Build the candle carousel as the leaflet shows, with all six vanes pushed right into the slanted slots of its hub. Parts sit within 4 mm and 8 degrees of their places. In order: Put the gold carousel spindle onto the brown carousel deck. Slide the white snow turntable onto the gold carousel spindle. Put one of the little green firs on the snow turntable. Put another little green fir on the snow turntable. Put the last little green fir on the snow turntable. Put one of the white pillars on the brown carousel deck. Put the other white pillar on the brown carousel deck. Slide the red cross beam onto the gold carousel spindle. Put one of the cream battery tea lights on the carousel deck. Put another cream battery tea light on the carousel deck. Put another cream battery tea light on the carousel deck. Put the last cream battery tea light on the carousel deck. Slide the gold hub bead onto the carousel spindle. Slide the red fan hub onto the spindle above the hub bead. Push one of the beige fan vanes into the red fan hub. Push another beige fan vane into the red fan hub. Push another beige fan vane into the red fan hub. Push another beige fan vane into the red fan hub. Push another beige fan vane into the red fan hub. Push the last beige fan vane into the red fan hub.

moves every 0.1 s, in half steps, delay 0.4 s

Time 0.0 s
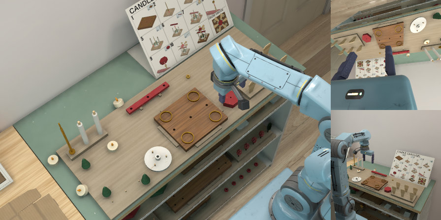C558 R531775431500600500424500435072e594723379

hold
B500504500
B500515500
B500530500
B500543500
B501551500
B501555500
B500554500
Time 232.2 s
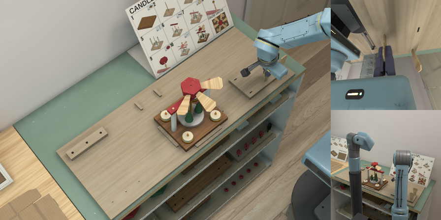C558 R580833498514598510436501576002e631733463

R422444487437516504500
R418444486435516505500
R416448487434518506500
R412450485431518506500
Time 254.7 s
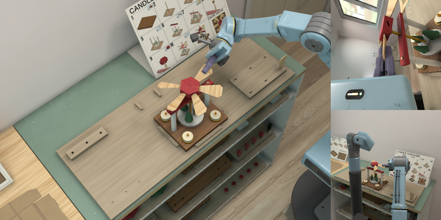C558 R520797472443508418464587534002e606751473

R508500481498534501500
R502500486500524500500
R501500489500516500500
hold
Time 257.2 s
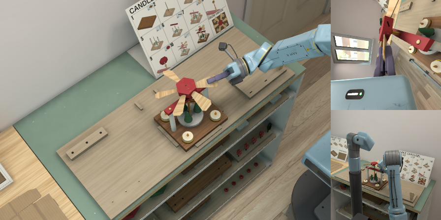C558 R522796463407517467498586551002e625734451

R510504503498500507500
R508504504499500506500
R508504504499500506500
R506504501498500504500
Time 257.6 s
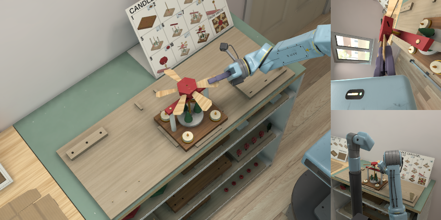C558 R523796463407514467495586550002e624734451

hold
R500500500
hold
R502500499500502500500
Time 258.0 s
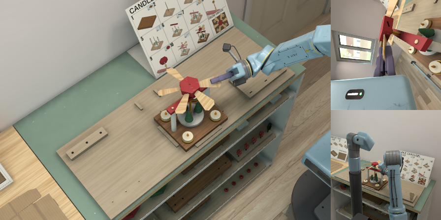C558 R525797464406509467491587549002e624735452

R500500497
R499500498500502500500
hold
hold
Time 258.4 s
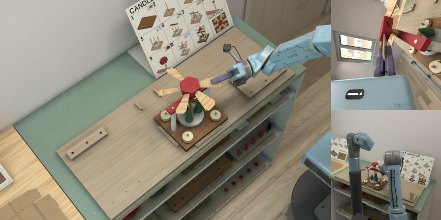C558 R525797464406509467491587549002e623735452

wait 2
R502500499500500500519
hold
R500500500
hold
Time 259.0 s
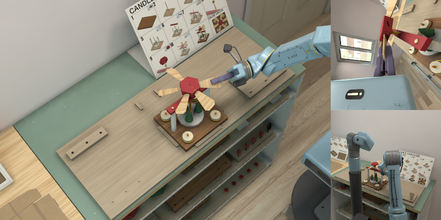C558 R525797463406509468492587549002e624735451

hold
hold
hold
hold
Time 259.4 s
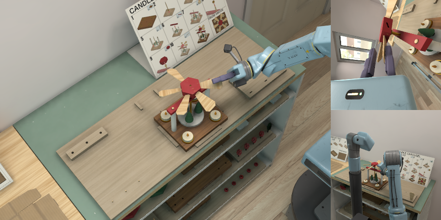C558 R525797463406509468491587549022e624735451

R498506504
R499512508
R504508518e491504502
R514496527
R524482540
R532476554502500499500
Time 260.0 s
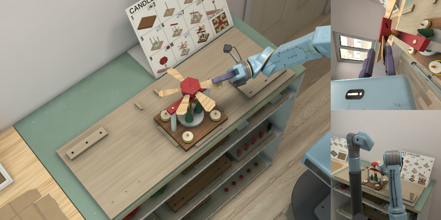C558 R525798463406509468491587549025e623735452

R542480554509492495500
R548492549519484488497
R555508541531474478500
R561524536539466472500
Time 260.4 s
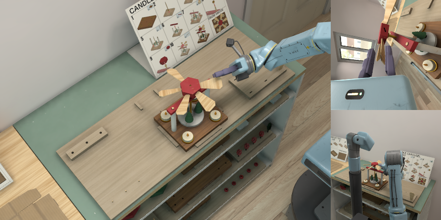C558 R528797469406509468491587549025e624735453

R564530534542464470500
R564530534544464468500
R565528535545462467500
R567528537545462467500
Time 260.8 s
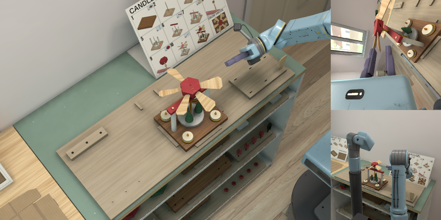C558 R540796481413526457492578562022e631732459

R567528537545462467500
R567528537544464468500
R566528540544462468500
R565526538544462468500
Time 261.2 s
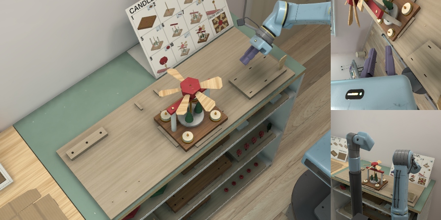C558 R552802487433555450489559580022e634731462

R565526541544462468500e499498486
R565522541544464468500e499498483
R566522542545462467500
R565522541544462468500
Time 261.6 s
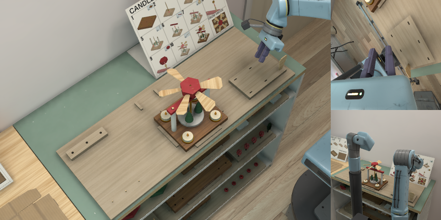C558 R568807496462583458475534591022e636730462

R560524542542464470500
R552526538538468473500
R534532524526480482500
R513534507511490491500
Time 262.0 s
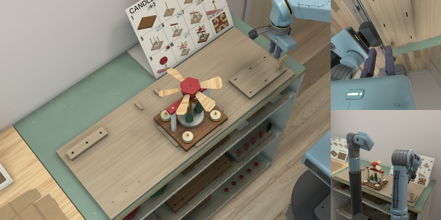C558 R584813506496599486452510587022e637730459

R504524502505496496500
hold
R500500497
hold
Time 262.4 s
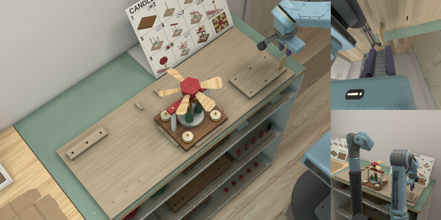C558 R594819513512599510437500577022e638729456

hold
hold
hold
hold
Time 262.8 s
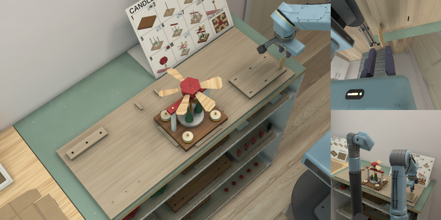C558 R594821513513598511436500577022e636730456

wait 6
R502516499
R502532496
R504540495
R504542495
R502540496
R502532499
R503520498
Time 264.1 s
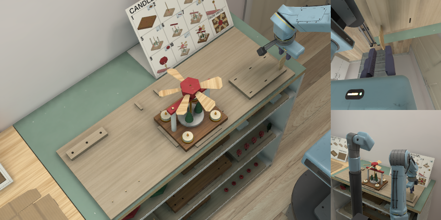C558 R594825512513598511436500577022e635730456

R503510498
hold
hold
R500500500500498500478
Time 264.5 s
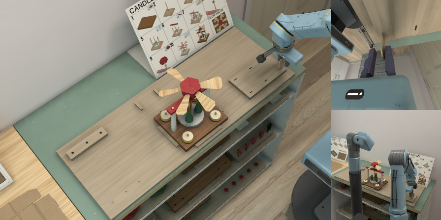C558 R595833512513598511436500577022e630732457

hold
hold
hold
hold
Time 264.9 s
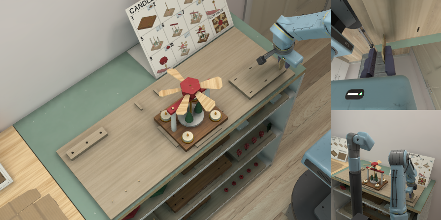C558 R595834511513598511436500577022e630732457

hold
hold
hold
R498488501
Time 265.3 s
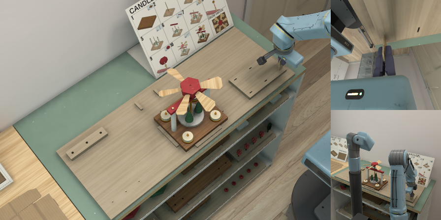C558 R596834511513598511435500576002e630732457

R498472501
R494456499498502501500
R485448497493504501500
R452452484471508502500
R416460474450512504500
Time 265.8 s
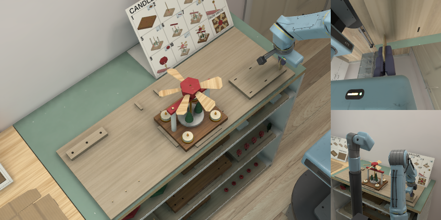C558 R596834511514598511435501576002e630732457

R397466469440514504500
R397468469440516504500
R396466467438516505500
R391464468437516506500
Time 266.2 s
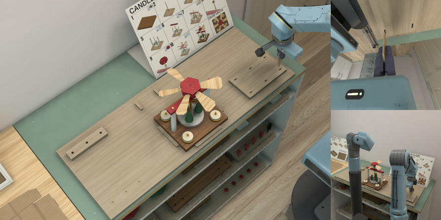C558 R591823510513599501438507578002e633731458

R391460468435518505500
R387458469432518504500
R385456470431518506500
R384454471431520506500
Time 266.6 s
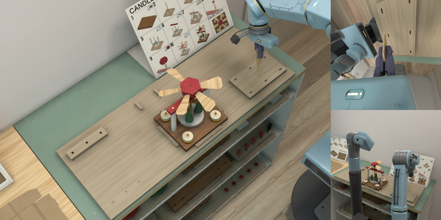C558 R568815503508590457447540574002e618741470

R387454472434520506500
R391456474434518506500e454592546
R413468474448514505500e465574530
R446484473470508503500e476538501
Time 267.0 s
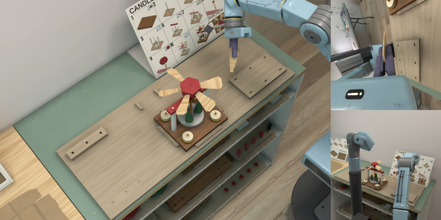C558 R544806497497559419453571553002e605757486

R473494475486504501500
R489500489
hold
hold
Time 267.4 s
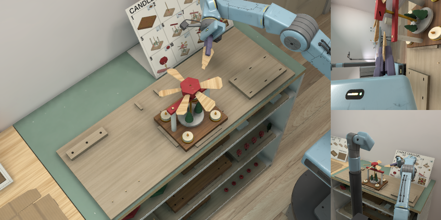C558 R521797491485518403456587523002e596776495

R496502485
R489502470
R488500461
R489502466
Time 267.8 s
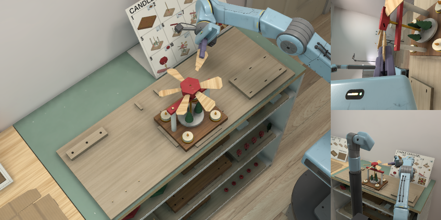C558 R517796488483512402456588519002e594777493

R492500481
hold
hold
hold
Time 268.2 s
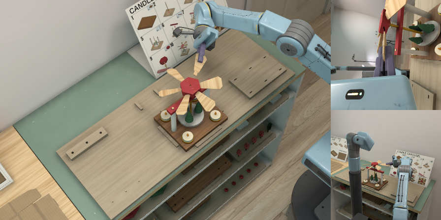C558 R516796483483512402456588519002e593776490

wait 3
R500498497
R502498496
R501498494
hold
R498502497
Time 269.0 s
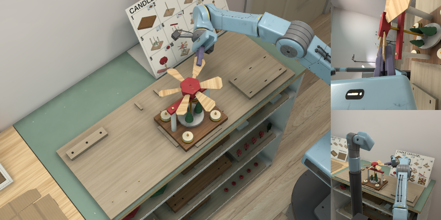C558 R515796480483512402456588519002e592775488

R498502494
R497500492
R498498491
R497500492
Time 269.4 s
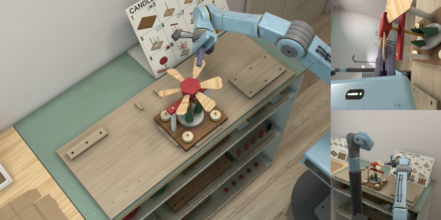C558 R515796479483512402456588519002e592774487

R497500492
hold
hold
hold
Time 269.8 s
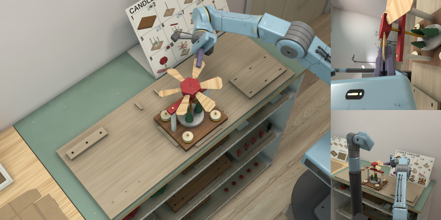C558 R514796478483512402456588519002e592774486

hold
hold
R499500496500502500500
R498500491
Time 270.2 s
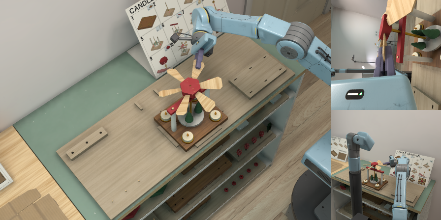C558 R514796477483512402456588519002e592774486

R499500488
R497500492
R500502500498502504500
R501506507495502506500
R505504506494506505500
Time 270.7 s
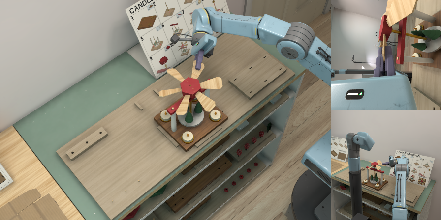C558 R514796476482512402456588519002e592773485

R507502499497512502500
R514500495501522502500
R517500492500530500500
R520500487500538500500
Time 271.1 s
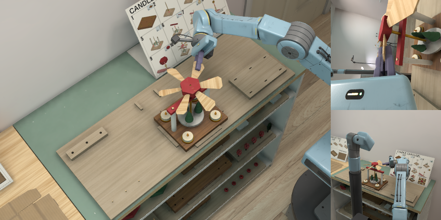C558 R514797476480509402454587518002e592773485

R522500486500544500500
R521500484500542500500
R517500486500536500500
R511500489500526500500
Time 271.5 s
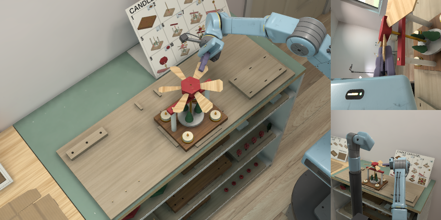C558 R517797475462508408457587525002e597763480

R508500494500518500500
R503500498
hold
hold
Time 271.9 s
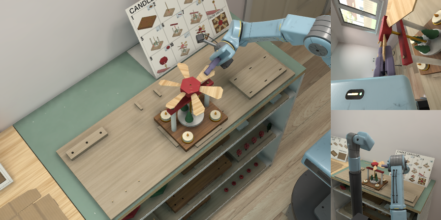C558 R520797472439508421465587536002e606750468

hold
hold
R496498498503498498500
R495496496506496495500
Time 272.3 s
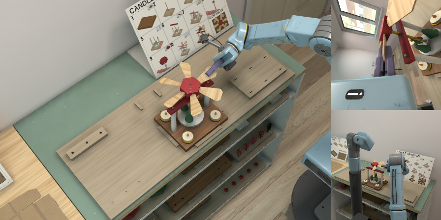C558 R522797471433508427468587539002e608747465

R494498495506496495500
R494496495504498495500
R494496495504500495500
R495496494
R494498495503500498500
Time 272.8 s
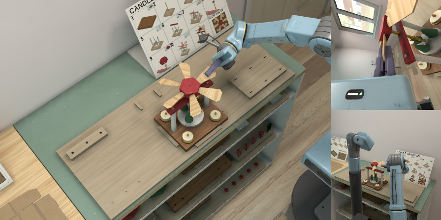C558 R521797470434512425470586541002e608747465

R494498495
R496498495502500499500
hold
R500500500
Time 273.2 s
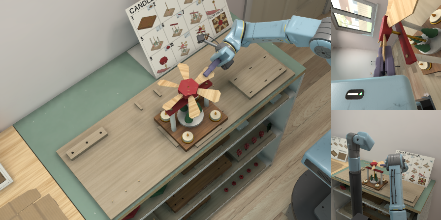C558 R519796469435516426472586542002e608747463

hold
R500502500
R500504500
R502504503497500502500e496504498
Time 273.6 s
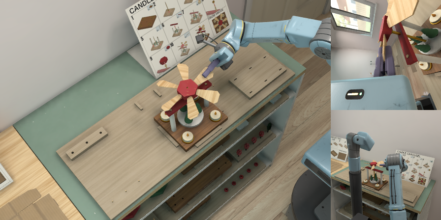C558 R519796469435517426473586544002e608746462

R505504506495500504500
R505504506495500504500
R506504508496500505500
R506504508496500505500
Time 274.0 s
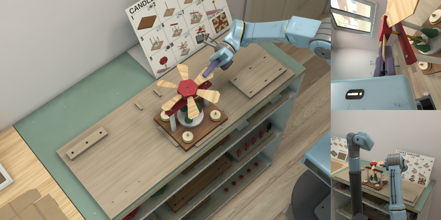C558 R519796469435517426473586543002e608747462

R506504505495500504500
R505502504497500502500
R502500503498500501500
hold
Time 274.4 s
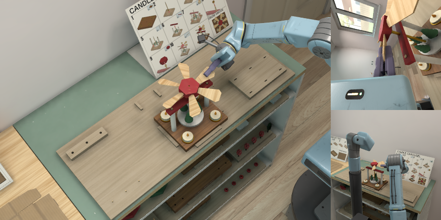C558 R520797470435512425469586540002e607747464

hold
hold
hold
hold
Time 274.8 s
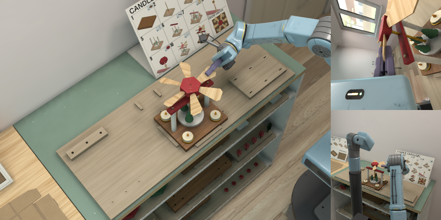C558 R521797471434509425468587538002e607748465

R500500500500500500519
hold
hold
hold
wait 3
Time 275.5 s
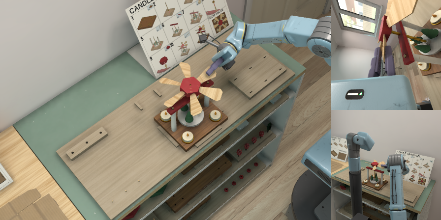C558 R521797471434509425468587538016e607748465

hold
R500504500
R502510499
R498510501
R494504505
R495502506
hold
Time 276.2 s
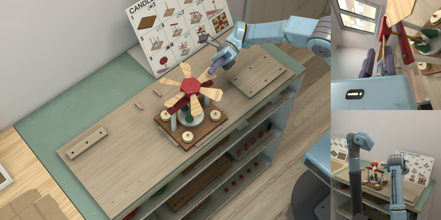C558 R521798471434509425468587538025e607748465

hold
hold
hold
hold
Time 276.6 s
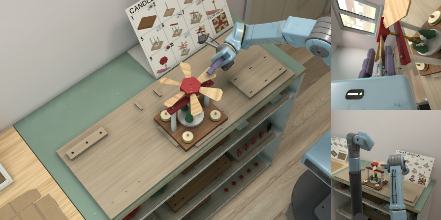C558 R520799472434509425468587538025e606749466

hold
R497506502
R495512504
R495514506
R495512506
R496510505
R500508503
hold
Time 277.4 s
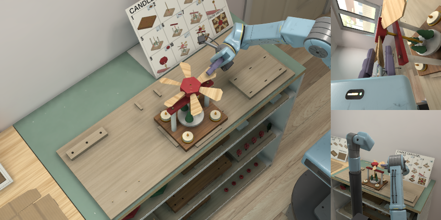C558 R520800472434509425468587538025e605750466

hold
hold
hold
R500496497
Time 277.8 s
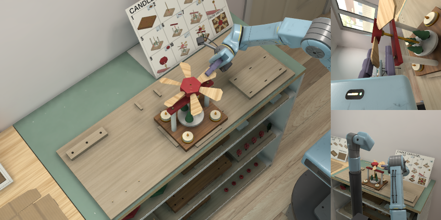C558 R519802473434509425468587538025e604751467

R502492496
hold
hold
hold
hold
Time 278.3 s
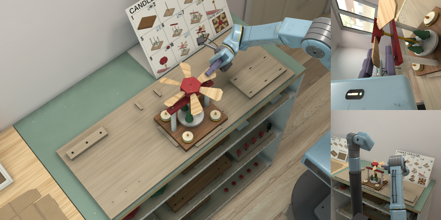C558 R519802473434509425468587538025e604751467

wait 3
R502492499
R503486500
R505480519
R502478542
R501476557
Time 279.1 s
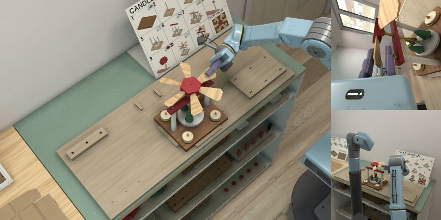C558 R520801473434509425468587538025e604751467

R502474554
R501470540
R502472522
R501482507
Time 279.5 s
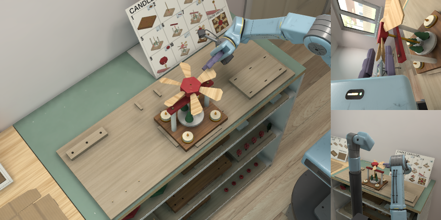C558 R520797479434509425468587538025e606750469

hold
hold
hold
B500496500
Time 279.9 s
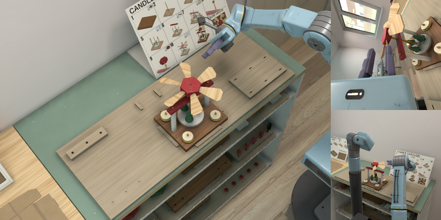C558 R521791486434509425468587538025e607751473

B500484500
B499469500
B499457500
B500451501
B499450501
